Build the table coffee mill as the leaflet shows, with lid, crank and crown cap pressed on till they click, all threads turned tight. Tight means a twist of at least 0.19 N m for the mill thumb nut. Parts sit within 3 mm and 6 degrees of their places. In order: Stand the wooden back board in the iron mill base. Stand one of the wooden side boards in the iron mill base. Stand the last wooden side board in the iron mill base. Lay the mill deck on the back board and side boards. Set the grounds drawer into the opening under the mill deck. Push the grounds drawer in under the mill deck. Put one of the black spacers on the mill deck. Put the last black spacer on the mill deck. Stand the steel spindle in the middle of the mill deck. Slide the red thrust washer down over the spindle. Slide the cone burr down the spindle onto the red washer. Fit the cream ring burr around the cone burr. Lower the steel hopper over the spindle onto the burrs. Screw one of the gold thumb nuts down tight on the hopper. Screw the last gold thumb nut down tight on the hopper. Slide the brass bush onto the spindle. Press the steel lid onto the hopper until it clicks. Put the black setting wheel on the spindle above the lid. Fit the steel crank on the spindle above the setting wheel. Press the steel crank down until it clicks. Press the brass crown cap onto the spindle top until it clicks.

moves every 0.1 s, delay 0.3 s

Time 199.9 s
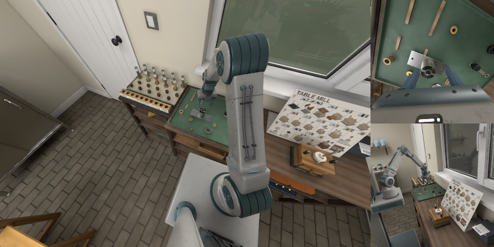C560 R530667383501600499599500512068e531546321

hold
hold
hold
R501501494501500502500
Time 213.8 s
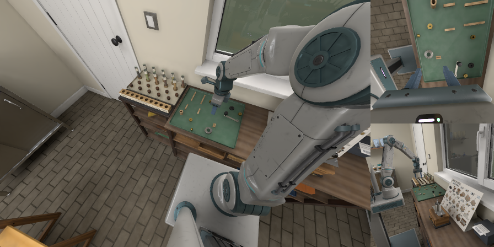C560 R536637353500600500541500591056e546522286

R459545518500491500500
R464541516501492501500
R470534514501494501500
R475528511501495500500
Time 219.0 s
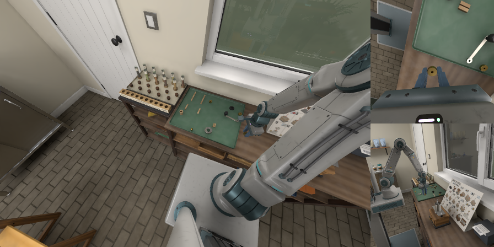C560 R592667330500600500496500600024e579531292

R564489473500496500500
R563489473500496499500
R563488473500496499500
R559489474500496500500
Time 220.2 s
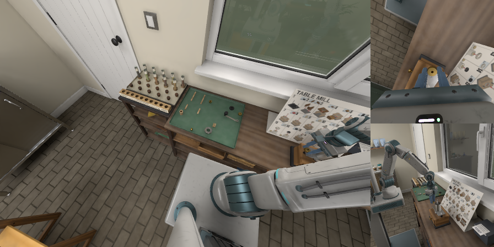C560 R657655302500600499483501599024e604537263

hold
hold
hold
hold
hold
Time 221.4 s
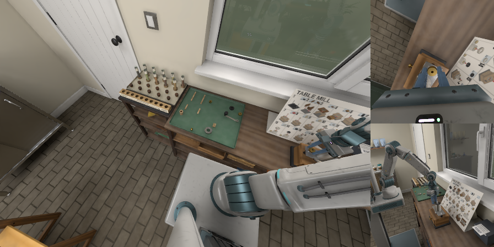C560 R662655302500600499483501598024e607539263

R500505500
R500503500
hold
hold
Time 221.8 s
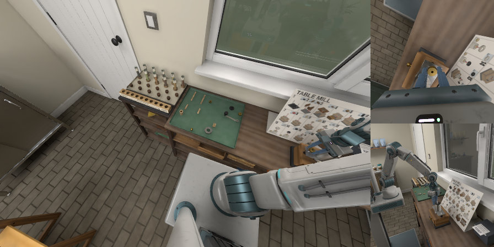C560 R664657302500600499483501598024e609541263

hold
R500502500
R500504500
R500505500
R500504500
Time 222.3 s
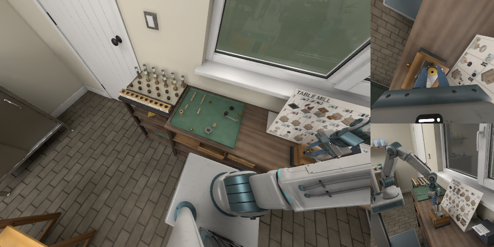C560 R664658302500600499483501598024e609541263

hold
hold
R500502501500511500500
R500502501500525500500
R500502501500540500500
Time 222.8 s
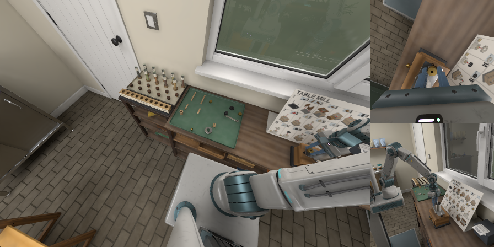C560 R664659302500600499483501598024e610542264

R500502501500551500500
R501502501500557499500
R501502502500559499500
R501501502500559500500
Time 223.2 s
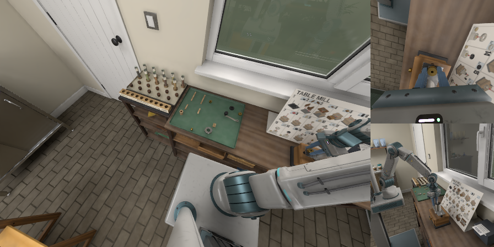C560 R664659302500600500513500599024e609541266

R501501502500559500500
R501501501500559500500
R501501501499559500500
R501501501500559500500
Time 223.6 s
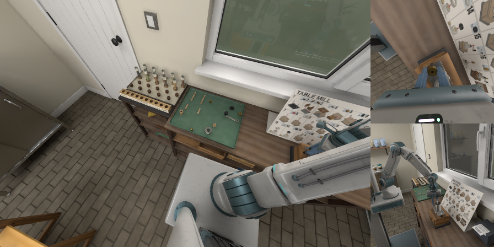C560 R664659302500600500580500561024e606540273

R502501501500559500500
R502501501500559500500e493503523
R502501501500559500500
R502501501500559500500
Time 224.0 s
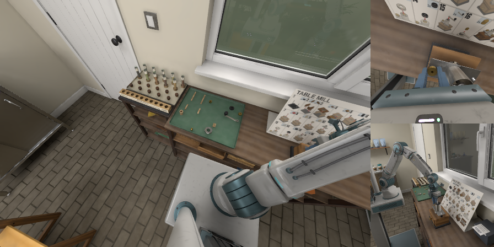C560 R664659302500600500599500484024e603540280

R502501501500555500500
R502501501500536500500
R502501502500515499500
hold
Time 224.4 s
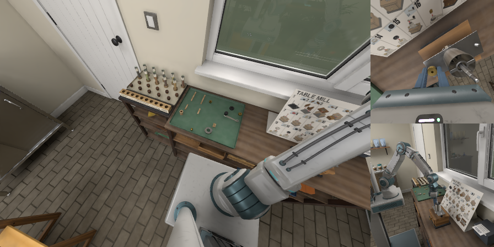C560 R664660302500600500556500417024e600541288

hold
R501501501500512500500
R500501500500525500500
R500501500500540500500
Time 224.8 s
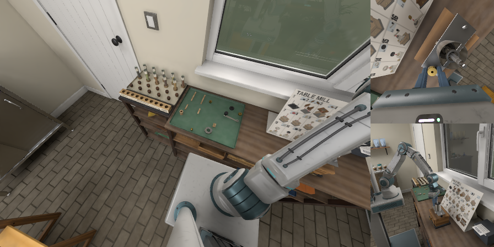C560 R664660302500600500528500404024e599542291

R500501500500551500500
R500501500500557500500
R500501500500559500500
R500501500500559500500
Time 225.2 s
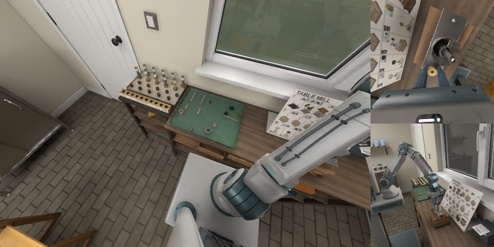C560 R664660302500600500498500400024e598543294

R500500500500559500500
R500500501500558500500
R500500501500558500500
R500500501500559500500
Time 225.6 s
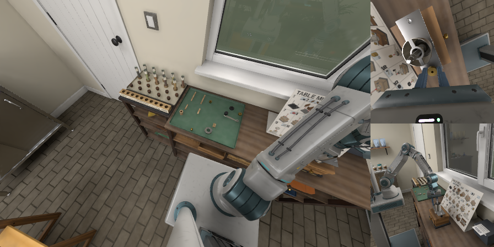C560 R664660302500600500434500425024e595545301

R501500501500559500500
R501500501500559500500e493517523
R501500501500558500500
R501500501500558500500
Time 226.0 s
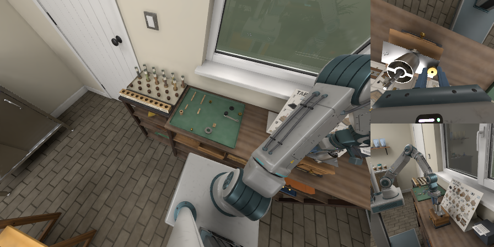C560 R663660302500600500400500506024e592549309

R502500501501555500500
R502500501501536500500
R502500501500515500500
hold
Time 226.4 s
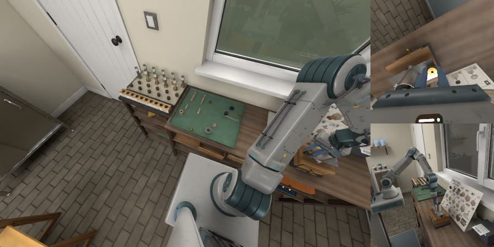C560 R663660302500600499428501569024e589555317

hold
R502500501500500499510
R502500501500500499509
R500500500500498500500
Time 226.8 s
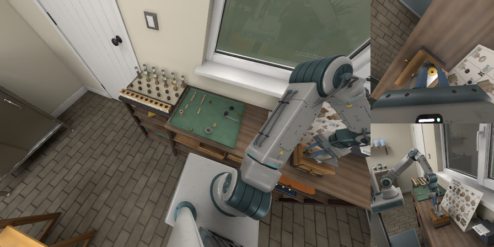C560 R663660302500600499463500593024e588558320

R499498499500489500500
R499497499500477500500
R499498499500462500500
R499500499500451500500
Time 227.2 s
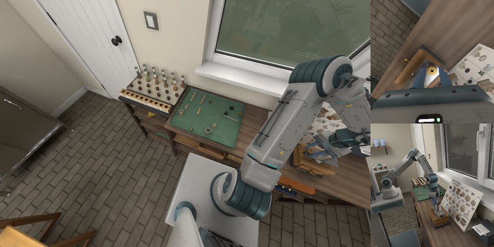C560 R663660302500600499462501593033e588558320

R500500500500445500500
R500500500500444500500e506488483
R501499500500444500500
R501500500500444500500
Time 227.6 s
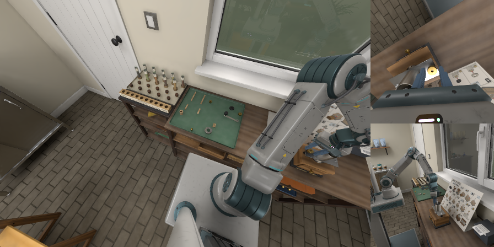C560 R663659302500600499424501565033e589553315

R501500499500444500500
R500500500500444500500
R500499500500444500500
R500500500500444500500
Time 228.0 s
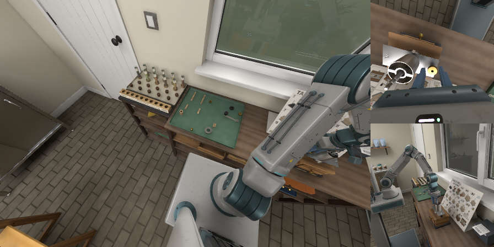C560 R664659302500600500400500493033e592548308

R501500500500444500500
R501500501500444500500
R500499501500444500500
R500500501500444500500
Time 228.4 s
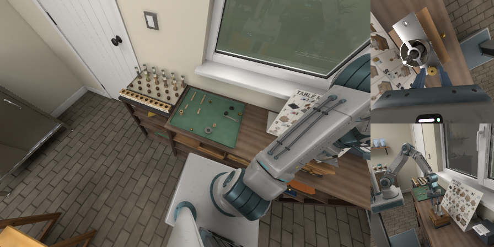C560 R664659302500600500435500424033e595544300

R500500500500444500500
R500500501500444500500
R500499500500444500500
R499500501500444501500
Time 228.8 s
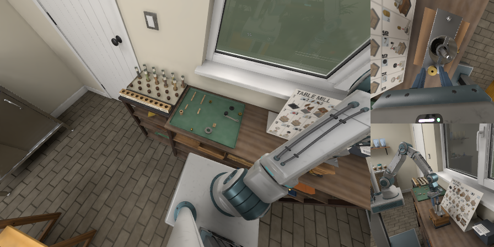C560 R664659302500600500507500400033e598542293

R500500500500444501500
R499500500500444500500
R499500500501444500500
R499500501500444500500
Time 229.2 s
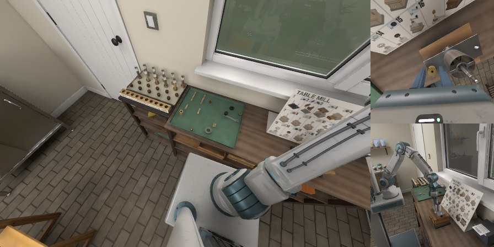C560 R664659302500600500576500434033e601541285

R500500500500444500500e506500487
R499500500500444500500
R499500500500444500500
R499500500500444500500
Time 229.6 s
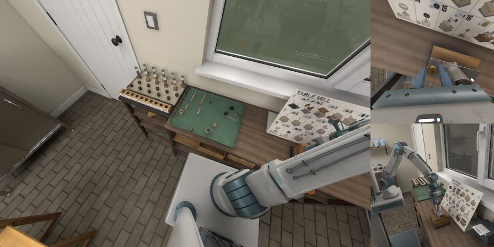C560 R664659302500600500600500507033e604540278

R499500500500444501500
R499500499500444501500
R500500499501444501500
R500500499501448500500
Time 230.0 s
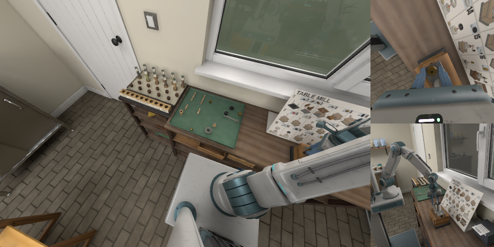C560 R664659303501600499566500575033e606540273

R500501500501466500500
R500501500500486500500
R500501500
hold
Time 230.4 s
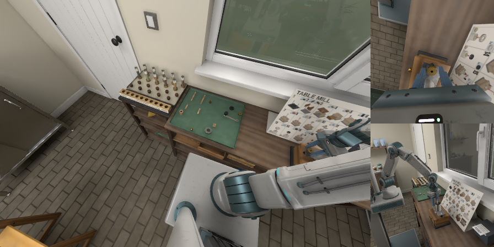C560 R664659302500600500495500600033e609541265

hold
R500500500500500500467
hold
hold
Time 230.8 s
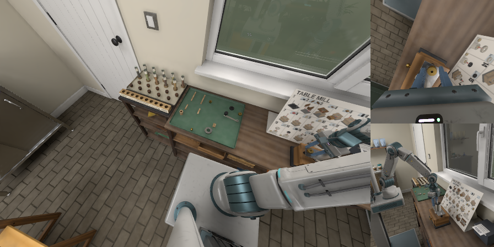C560 R664659302500600500483501598033e610542264

hold
R500500501500506500500
R499500501500517500500
R499500501500531500500
R499500501500544500500
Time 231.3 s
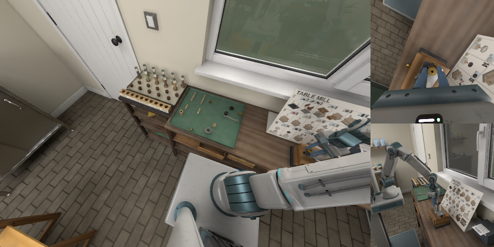C560 R664659302500600499483501598024e610542264

R500500501500553500500
R500500501500556500500
R500500501500557499500
R500500501499557499500
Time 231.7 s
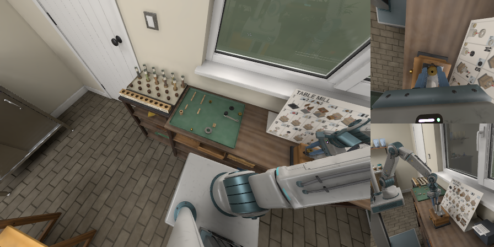C560 R664659302500600500521500598024e608541267

R500500501500556500500
R500500501500556500500
R500500500500556500500
R500500500500556500500
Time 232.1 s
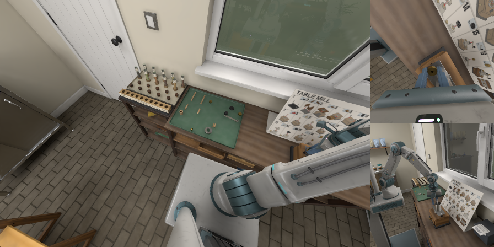C560 R664659302501600499584500554024e605540275

R500500500500556500500
R500500500500556500500
R500499500500556500500
R500499500500556500500e492504521
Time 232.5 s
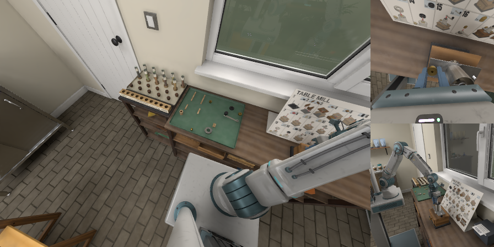C560 R664660302500600500598500480024e603540281

R500499499500556500500
R500499499500556500500
R500499499500556500500
R499499499500556500500
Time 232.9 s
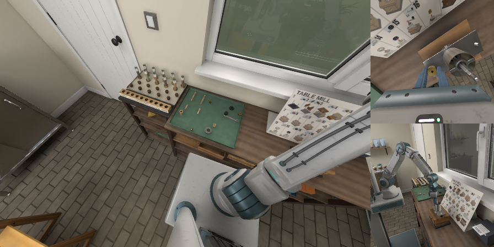C560 R664660302500600500555500417024e599541288

R499499499500557500500
R499499499500557501500
R499499499500556501500
R499499499500556500500
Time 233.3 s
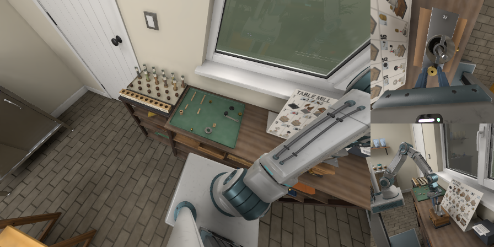C560 R664660302500600500480500402024e596543296

R499499500500556500500
R499499500500556500500
R499499500500556500500
R499499500500556500500
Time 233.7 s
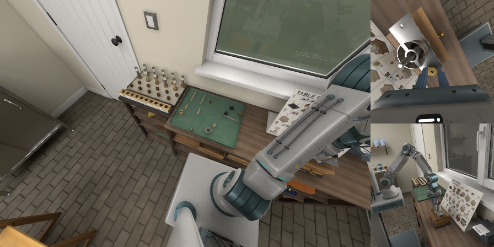C560 R664660302500600500417500445024e594546303

R499499500500556500500e492514522
R499499500500556500500
R499499500500556501500
R499499500500556501500
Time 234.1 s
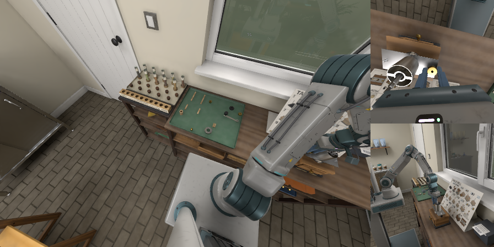C560 R663660302501600500402500520024e591550310

R499499500500544500500
R499499500500523500500
R499499500500507500500
hold
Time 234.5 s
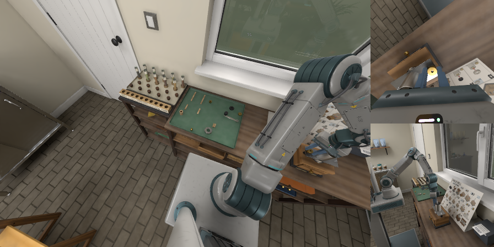C560 R663660302500600500437500577024e588556318

hold
R499499500500500500510
R499499500500500500509
R500499500500498500500
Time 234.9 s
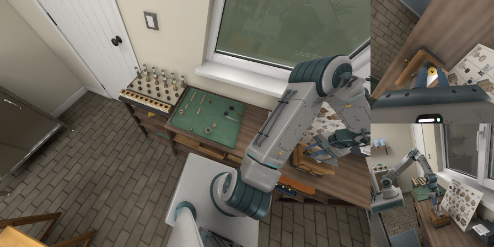C560 R663660302501600500463500593024e587557320

R501499500500488500500
R500499500500477500500
R500499499499462500500
R500500499499451500500
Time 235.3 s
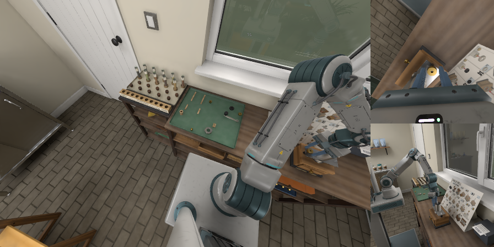C560 R663660302501600500463500593033e587557320

R501500499500445500500
R500500499500444500500
R500499500500444500500e506489483
R500500500500444500500
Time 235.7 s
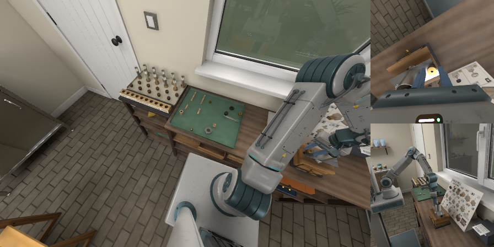C560 R663660302501600499424501565033e589553315

R500500500500444500500
R501500500500444500500
R501499500500444500500
R501500500500444500500
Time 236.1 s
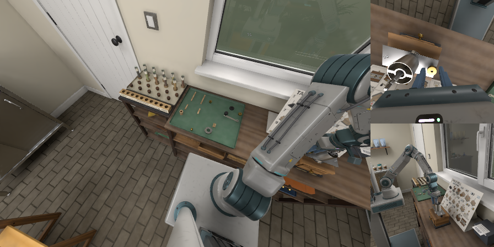C560 R663659302500600500400500493033e592548308

R500500500500444500500
R500500501500444500500
R500500501500444500500
R500499501500444500500
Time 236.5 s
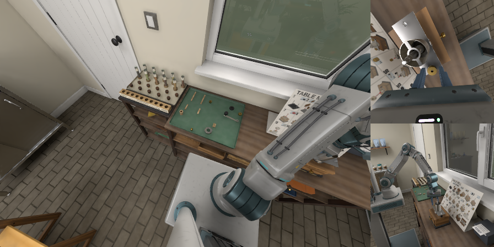C560 R664659302500600500434500425033e595545300

R500500500500444500500
R500499501500444500500
R500500501500444500500
R500500501500444500500
